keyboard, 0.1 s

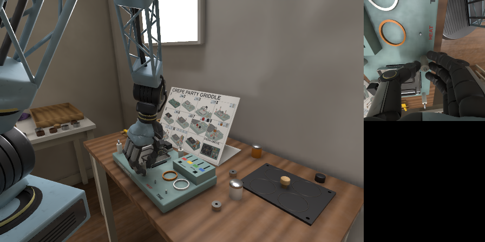R -150 399 655, -18 98 8, -82 -10 -57, 16, tips 0 -20 175, 30 13 176, 0 19 178, -30 14 176. Base. Camera 484, -1 34 94, 100 3 0

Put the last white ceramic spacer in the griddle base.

> f2 x15 thumb 0 -3 1 middle 0 5 2
